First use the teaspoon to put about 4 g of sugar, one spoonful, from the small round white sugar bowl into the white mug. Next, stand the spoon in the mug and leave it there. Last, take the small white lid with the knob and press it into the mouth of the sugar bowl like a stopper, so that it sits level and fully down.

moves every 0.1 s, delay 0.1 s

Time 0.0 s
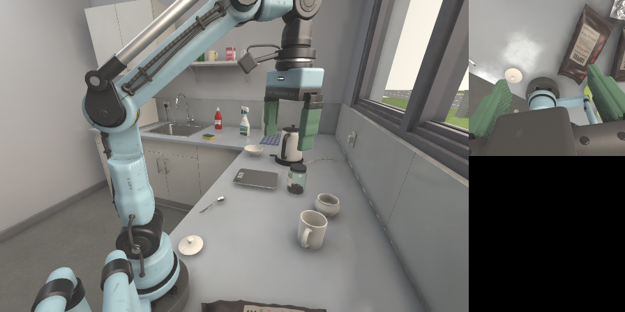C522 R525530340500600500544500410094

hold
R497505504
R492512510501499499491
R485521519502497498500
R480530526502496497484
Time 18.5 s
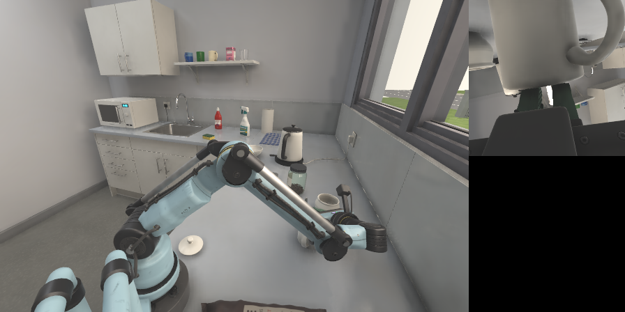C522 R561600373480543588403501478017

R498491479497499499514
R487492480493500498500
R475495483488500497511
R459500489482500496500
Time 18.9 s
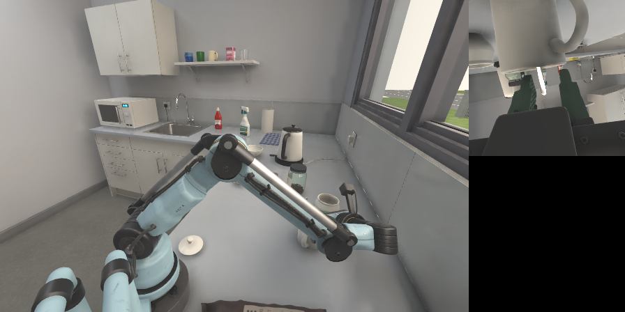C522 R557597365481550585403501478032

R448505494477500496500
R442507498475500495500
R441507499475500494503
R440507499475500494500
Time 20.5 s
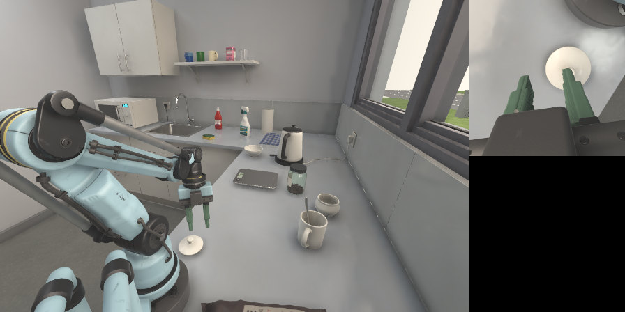C522 R471606361508596475403501477038

R484520500494500500503
R492518500
R497512500
R500505500
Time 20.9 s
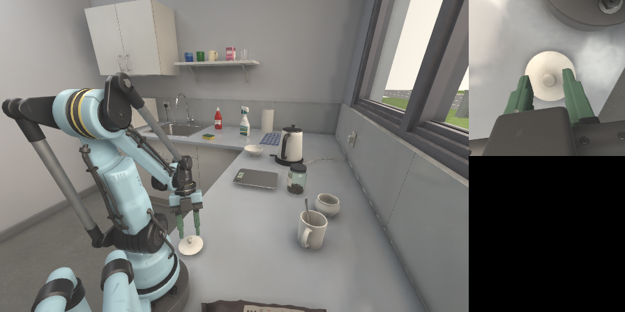C522 R465614361509594467403501477038

R500501500500500501503
hold
hold
hold
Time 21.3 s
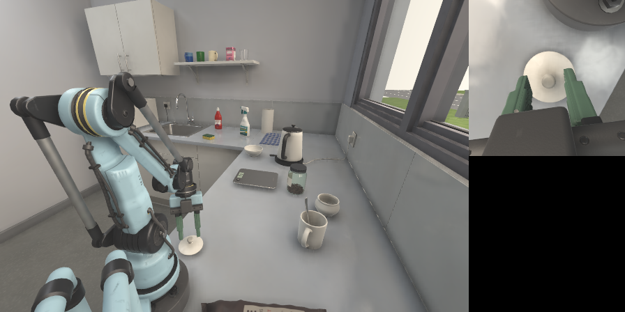C522 R465614361508594467403500477041

hold
hold
R500504501500500500496
R499508501500500500493
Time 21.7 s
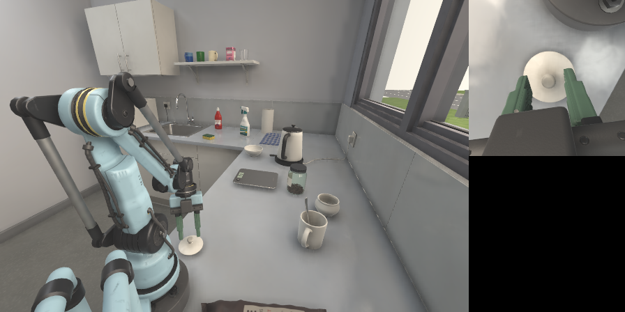C522 R465615361508594467403500477037

R499511501
R499512501
R500510501
R500506501
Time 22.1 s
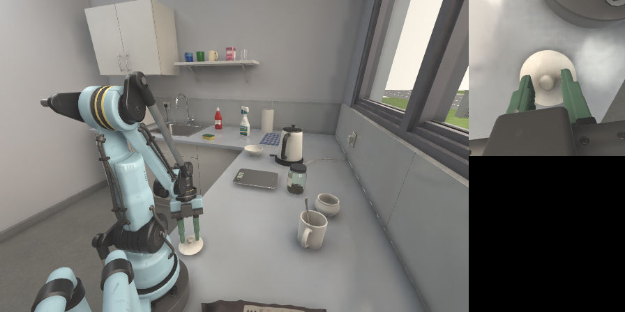C522 R464619361508594467403500477034

R500503500
hold
R500500500
R500500500499500500466
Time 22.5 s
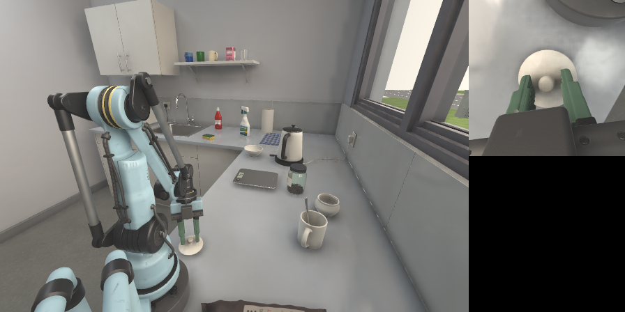C522 R464620361508594467403500477034

R500500500
R500500500500500500500
hold
hold
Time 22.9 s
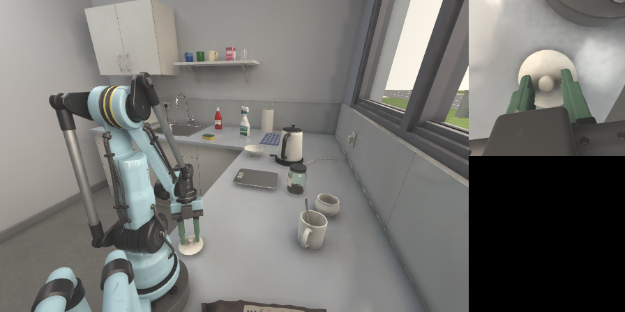C522 R464620361508594467403500477034

hold
hold
hold
hold
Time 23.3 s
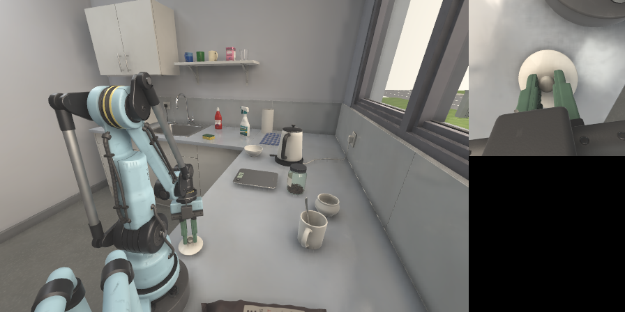C522 R464620361508594467403500477019

hold
R500493500
R500484500
R500474500
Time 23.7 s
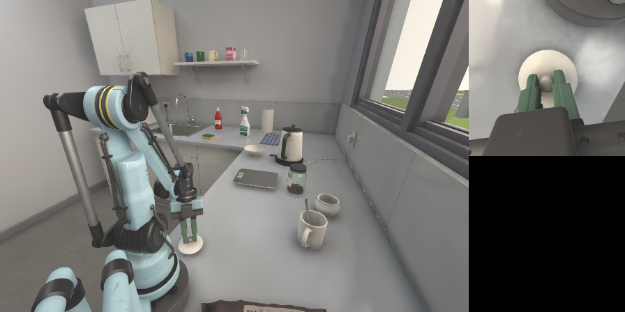C522 R464618361508594467403500477019

R500468500
R500463500
R500460500
R500459500
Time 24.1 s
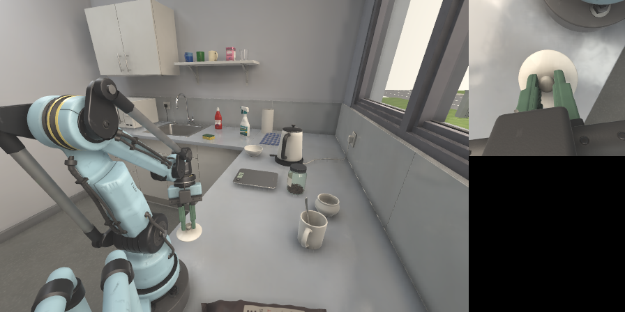C522 R464605361508594467403500477019

R500458500
R502460500500499500500
R506462501500497500500
R517469505499493500500
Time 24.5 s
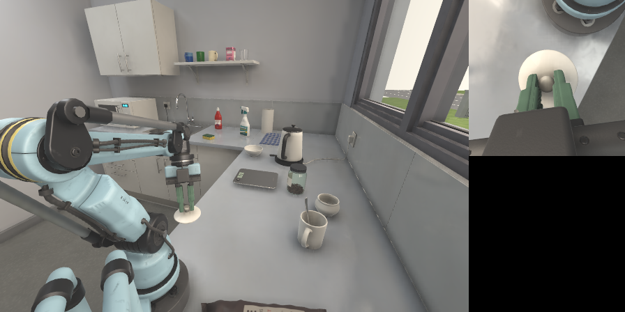C522 R465588361508594467403500476019

R529477509499488500500
R543487514500481500500
R554495518500476499500
R561500520500473499500
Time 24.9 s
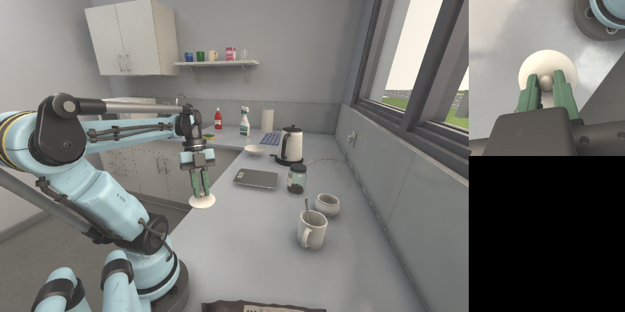C522 R479580366514594469410499457019

R563502521500472499500
R564502521500471499500
R565502522500471499500
R565502522500471499500
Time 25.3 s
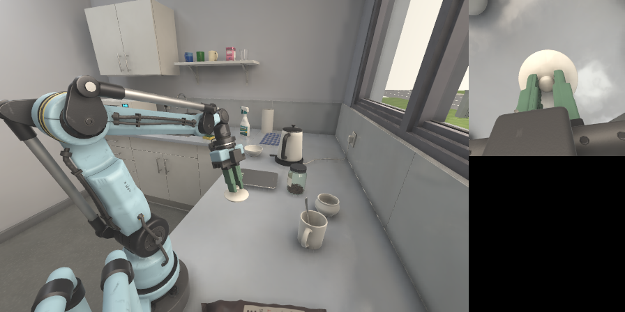C522 R501580373524594476430499429019

R564503522500471499500
R564503523501471500500
R564503523501471500500
R563502522500471499500
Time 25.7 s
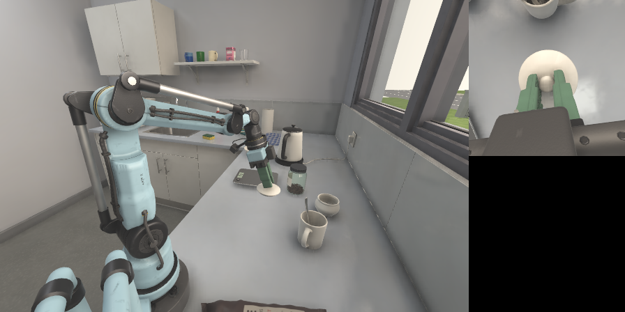C522 R531581383531594489469499405019

R562502523500471499500
R562502523501471499500
R563503523501472499500
R561507522501475499500
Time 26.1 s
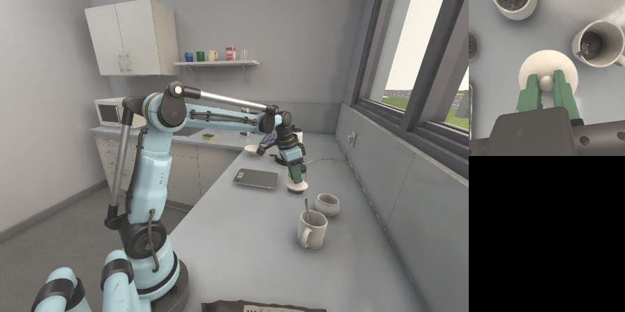C522 R557582392534594503509500400019

R558513521500478500500
R555522520500483500500
R550529518501489499500
R541532515501495499500
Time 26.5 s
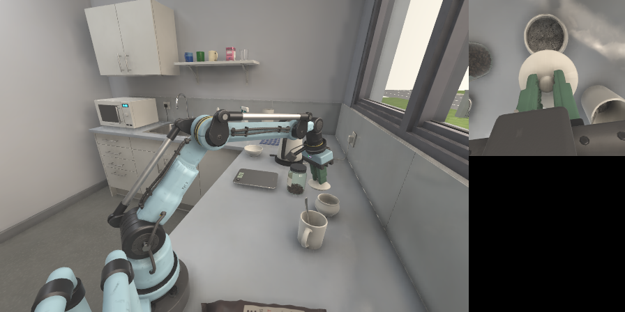C522 R580588401531594512537500407019

R532532511
R520525508
R511517505
R505508502
